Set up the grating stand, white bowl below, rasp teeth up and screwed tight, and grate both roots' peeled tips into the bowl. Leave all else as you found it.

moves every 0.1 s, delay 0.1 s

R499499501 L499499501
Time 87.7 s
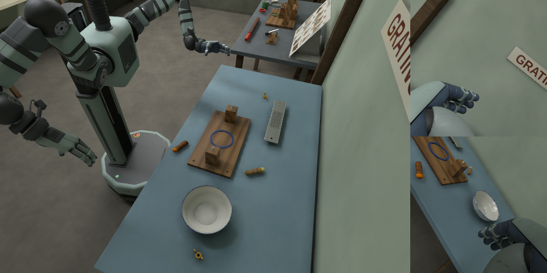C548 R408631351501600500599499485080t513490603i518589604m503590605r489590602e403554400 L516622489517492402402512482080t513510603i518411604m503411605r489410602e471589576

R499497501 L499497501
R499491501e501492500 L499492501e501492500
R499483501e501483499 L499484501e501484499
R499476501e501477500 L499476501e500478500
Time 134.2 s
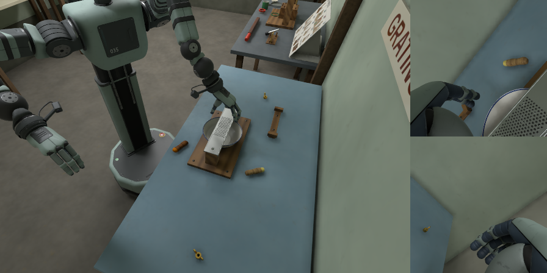C548 R418617335534591476573458447035t512515604i518563605m503563605r489564602e323575395 L522646411498600499407498536080t512510603i520411604m505411605r491466556e474548464

L534504546500493500500t500487501i500510501m500510500
L539505551500492499500t500488500i500510500m500511500
L538505551500492499500t500488500i500510500m500511500
L537505550500492500500t500493500i500510500m500511500
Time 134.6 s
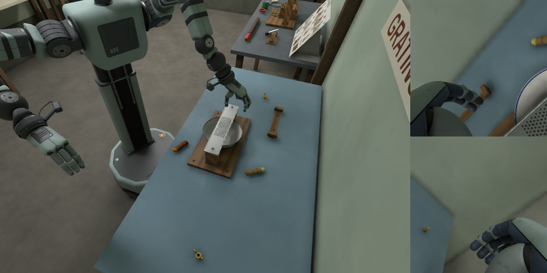C548 R419616335534591476574458447035t512515604i518563605m503563605r489564602e323575395 L536648429499600499404499526060t513495604i520423605m505422605r491466556e482546470

L537505550500492500500t500493500i500511500m500511500
L537505549500492500500t500495500i500501500m500500499
L537506550501492499500t500490499i500501500m500501499r500500499
L538506551501492499500t500499500i500502500m500503500
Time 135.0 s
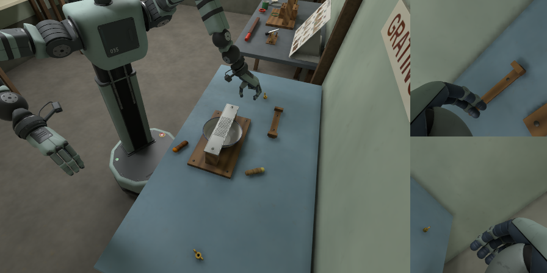C548 R418617335534591476573458447035t512515604i518563605m503563605r489564602e323575395 L552651449499600499401499515043t513487604i520431605m505431605r491466556e493546479

L537506550500493500500t500500501i500505500
L538505549500493500500t500502501i500505500
L536509548500492499500t500496500i500502500m500501500
L533517544500493499500t500500499i500501500m500501500r500500501
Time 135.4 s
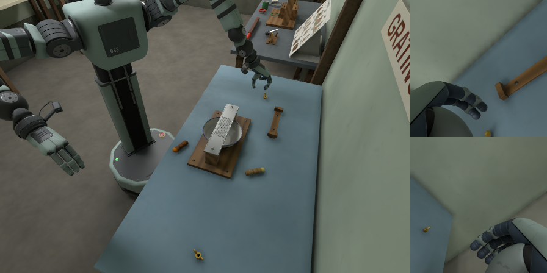C548 R419616335534591476573458447035t512515604i518563605m503563605r489564602e323575395 L568653470499600500400499504038t512486605i520435605m505435605r491466555e503549489

L530527540500494499500t500501500
L526537535500494500500t500502500
L519534527500495500500
L509518513
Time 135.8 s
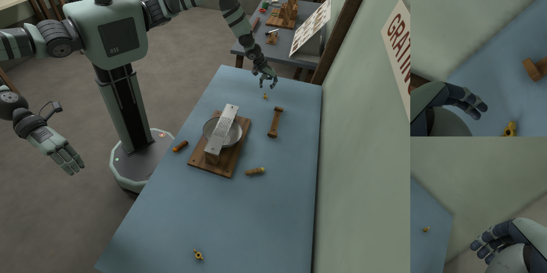C548 R419616335534591476573458447035t512515604i518563605m503563605r489564602e323575395 L581666486499600500400499495037t512485605i520436605m505435605r491466556e513560496

hold
hold
hold
hold
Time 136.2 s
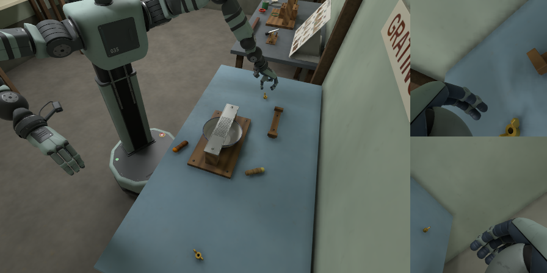C548 R419616335534591476573458447035t512515604i518563605m503563605r489564602e323575395 L582669487500600500400500494037t512485605i520436605m505435605r491466556e515565497

hold
L500500500
L499500500
hold
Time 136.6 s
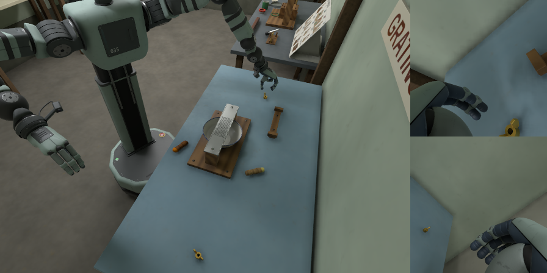C548 R419616335534591476574458447035t512515604i518563605m503563605r489564602e323575395 L582669487500600500400500494037t512485605i520436605m505435605r491466556e515565496

hold
hold
L501514501
L503528501
L503530501
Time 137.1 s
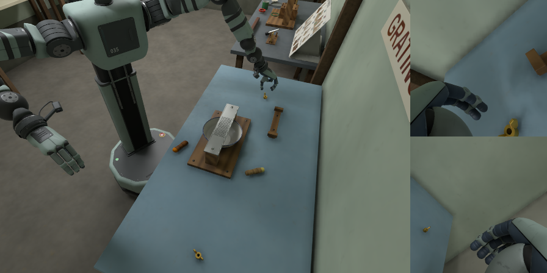C548 R419616335534591476573458447035t512515604i518563605m503563605r489564602e323575395 L582671487500600500400500494037t512485605i520436605m505435605r491466556e516566496

L502523500
L500512501
hold
L498499501
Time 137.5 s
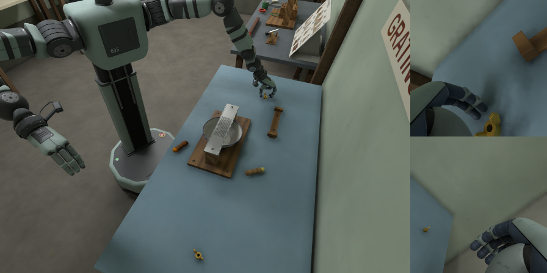C548 R419616335534591476574458447035t512515604i518563605m503563605r489564602e323575395 L583681487500600500400500494037t512485605i520436605m505435605r491466556e518575495

hold
hold
L499500500
L498500499
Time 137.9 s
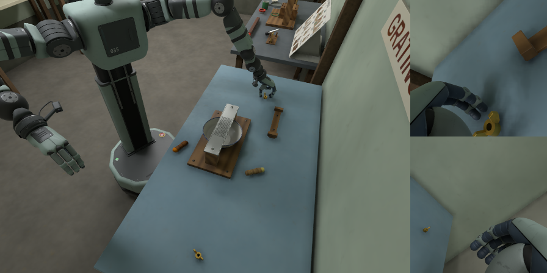C548 R419616335534591476574458447035t512515604i518563605m503563605r489564602e323575395 L583681487500600500400500494037t512485605i520436605m505435605r491466556e518575495

L497501499
L498502500
L499503501
L500503501
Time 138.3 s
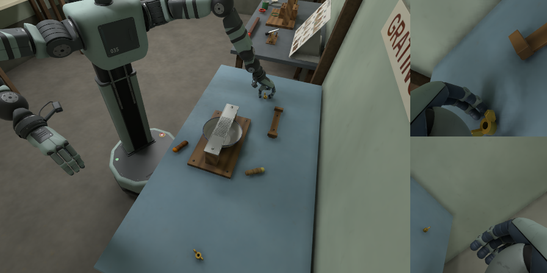C548 R419616335534591476574458447035t512515604i518563605m503563605r489564602e323575395 L582682487500600500400500494037t512485605i520436605m505435605r491466556e518576494

hold
L500500501
hold
hold
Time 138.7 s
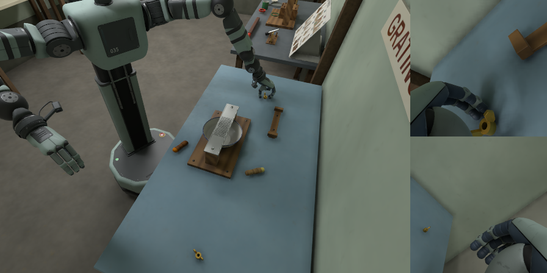C548 R419616335534591476573458447035t512515604i518563605m503563605r489564602e323575395 L583682487500600500400500494037t512485605i520436605m505436605r491466556e518576494

L499500501
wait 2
Lt500499500i500501500m500501500
Lt500495500i500505500m500504500
Lm500505500
L499500501499500500500t500495500i500505500m500505500
Lt500495500i500506500m500505500
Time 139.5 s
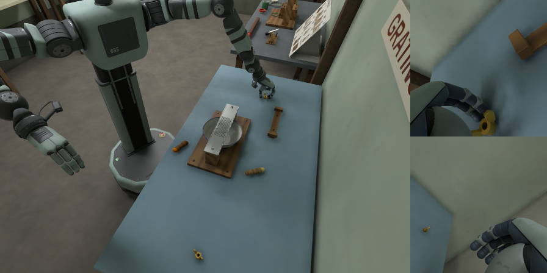C548 R419616335534591476574458447035t512515604i518563605m503563605r489564602e323575395 L583682487500600500400500494029t512482605i520439605m505439605r491466556e518576494

Li500506500m500505500
L500500501t500495500i500506500m500505500
Lt500495500i500506500m500505500
Lt500495500i500506500m500505500
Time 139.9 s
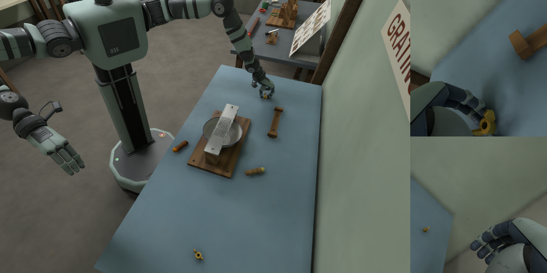C548 R419616335534591476573458447035t512515604i518563605m503563605r489564602e323575395 L582682487500600499400500494019t512477605i520445606m505445605r491466556e518576494

Lt500495500i500506500m500505500
Lt500495500i500507500m500505500
Lt500497499i499503499m500501499
Lt501490497i499505498m500503498r500500499
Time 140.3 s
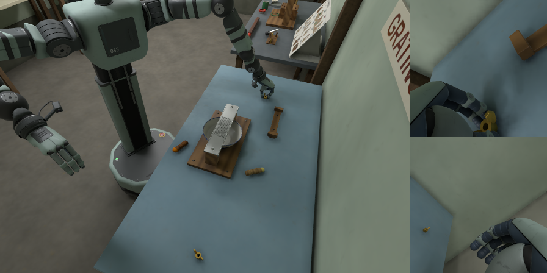C548 R419616335534591476573458447035t512515604i518563605m503563605r489564602e323575395 L583682487500600499400500494012t512474605i521450607m505449606r491466556e518576495

Lt502484494i498507496m500506496r500500497
Lt502482493i498509496m500508496
Lt502483494
Li498509497m500509497r500500498
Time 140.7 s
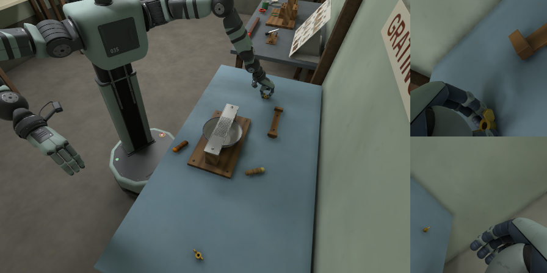C548 R419616335534591476574458447035t512515604i518563605m503563605r489564602e323575395 L583682487500600499400500494009t513472604i520450605m505449605r491466553e518576494

L500496501i498510497r500500498
L500490501r500500498
L500481501
L499474501t501484494m499508496r500500498
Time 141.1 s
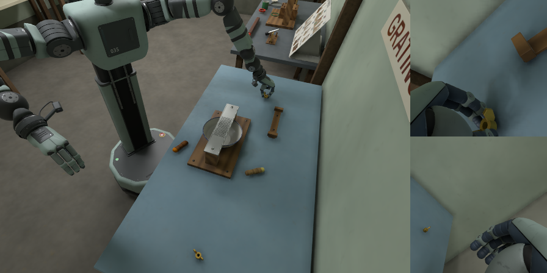C548 R419616335534591476574458447035t512515604i518563605m503563605r489564602e323575395 L583679487500600499400500494009t513472604i521451606m506450605r491466551e518574495

L499470500
L499470501
L500479501r500499498
hold
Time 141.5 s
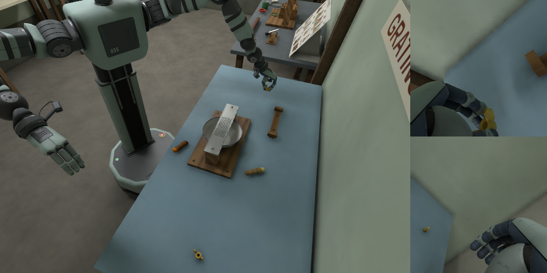C548 R419616335534591476573458447035t512515604i518563605m503563605r489564602e323575395 L582668487500600499400500494009t513472604i521451606m505450605r491466549e515565497

L500499501
hold
L499498500r500499499
L489485491500507500500
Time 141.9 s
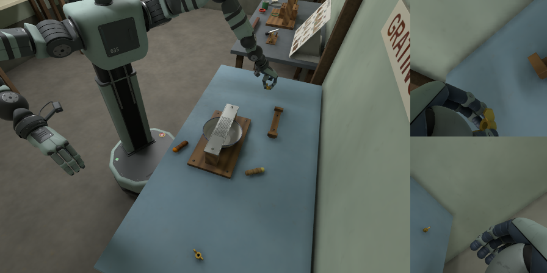C548 R419616335534591476574458447035t512515604i518563605m503563605r489564602e323575395 L583667487500600499400500494009t513472604i521451606m505450605r491465548e515563497

L477470480500517500500
L470462472500522500500
L468462471500524500500
L468470470500524500500
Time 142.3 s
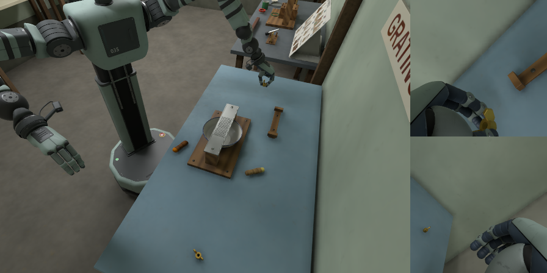C548 R419616335534591476573458447035t512515604i518563605m503563605r489564602e323575395 L573655478500600500402500518009t513472604i521451606m505450605r491464547e509553498

L468479470500525500500
L467488469500526501500
L466494469499527501500
L466499469499526501500
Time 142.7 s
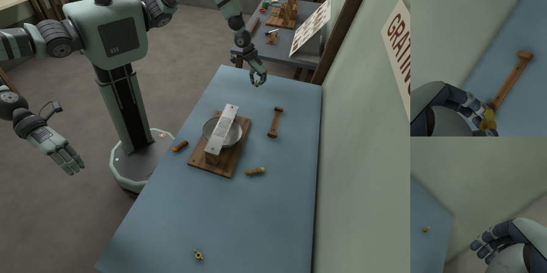C548 R419616335534591476574458447035t512515604i518563605m503563605r489564602e323575395 L559647465500600500415500552009t513472604i521451606m505450605r491464547e502543498

L465501468499526501500
L466502468500526500500
L465502468500527500500
L465503468499527501500
